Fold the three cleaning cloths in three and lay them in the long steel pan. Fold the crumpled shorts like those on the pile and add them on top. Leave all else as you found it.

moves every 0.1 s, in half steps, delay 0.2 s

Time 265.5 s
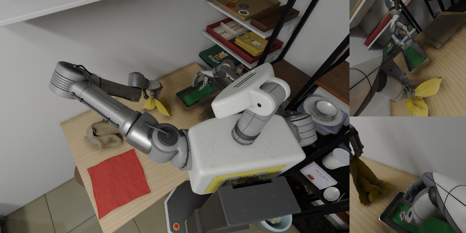C556 R541724461465588468432500573030t515528634i525574636m507573635r489574631e635701396 L474714433492599511419500441000t517460636i525447635m506447636r488449632e413610360

R507504502487510517500 L524438509496500498500t502484495
R507504502488508514500 L523444508496500498500t502484495
R504500502491506512500 L518460504496500498500t502484495
R503498500494504509500 L512470503t502484495
R503502500495502506500 L511476504497500500500t502484495
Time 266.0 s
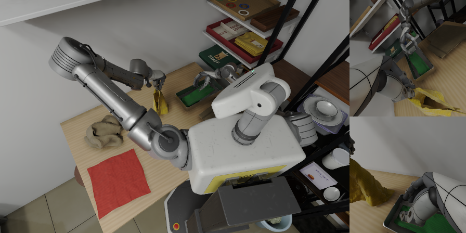C556 R542725462451578461437499578030t515528634i525574636m507573635r489574631e635704393 L480698436495600508419500441000t517460636i525447635m506447636r488449632e423591364

R503502500495502506500 L512474506t502484495e540460518
R503500500495504506500 L512474509500498500500t502484495e528472511
R504500499495504506500 L512476503t502484495e492504496
R502500499495504506500 L512478496497500500500t502484495e476520491
R500500500496502505500 L507480490494502499500t502484495e476518491
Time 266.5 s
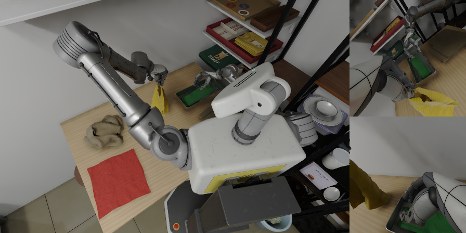C556 R542725463444572458440500580030t515528634i525574636m507573635r489574631e635705392 L483691438496600506420500440000t517460636i525447635m506447636r488449632e431582365

R500500500495502506500 L504480489t502484495e480510490
R503500500494502509500 L510472497494500499500t502484495e486504491
R506502501491504512500 L525456504495500496500t502484495e491498492
R507504502489504516500 L531446505t502484495e494494492
R505506504487502517500 L535442504496500498500t502484495e498488491
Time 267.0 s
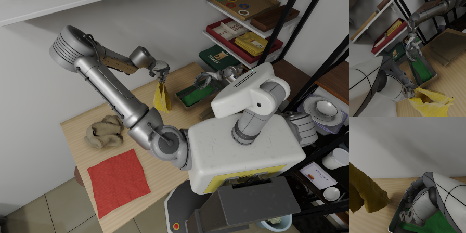C556 R542725463439566456442500581030t515528634i525574636m507573635r489574631e635706391 L486685438497600505420500441000t517460636i525447635m506447636r488449632e427584364

R504504505489500518500 L536444501495500496500t502484495e502484493
R504504505487498517500 L534448500t502484495e504484495
R502504503491498514500 L532454499496502498500t502484495e502486496
R501502502494500512500 L526464498t502484495e502488496
R503500500496500508500 L518476497497500500500t502484495e499492496
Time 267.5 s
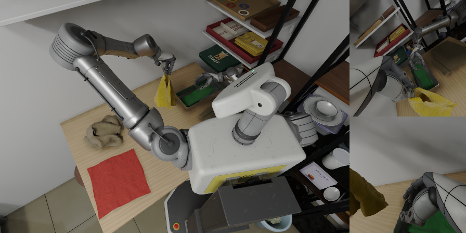C556 R543726465430551451443500582030t515528634i525574636m507573635r489574631e632707390 L494671439499600502420501440000t517460636i525447635m506447636r488449632e429581362

R502500499 Lt502484495e498498494
L503496498t502484495e495498496
Lt502484495e495502496
Lt502484495e495502496
Lt502484495
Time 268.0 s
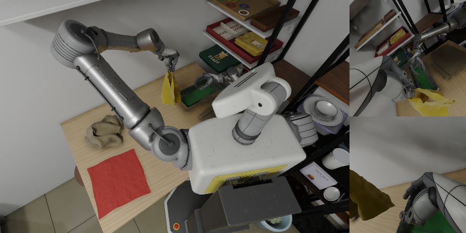C556 R543727465427545449442500582030t515528634i525574636m507573635r489574631e631708390 L498666439500600500420500441000t517460636i525447635m506447636r488449632e430580362

Lt502484495
Lt502484495
Lt502484495
Lt502484495
Lt502484495
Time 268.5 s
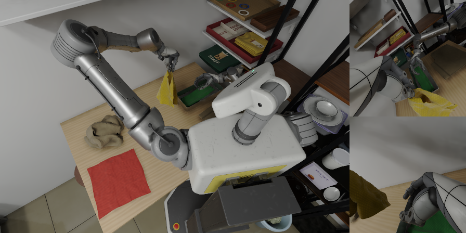C556 R543727465427545449442500582030t515528634i525574636m507573635r489574631e631708390 L498666439500600500420500441000t517460636i525447635m506447636r488449632e430580362

Lt502484495
Lt502484495
Lt502484495
Lt502484495
Lt502484495
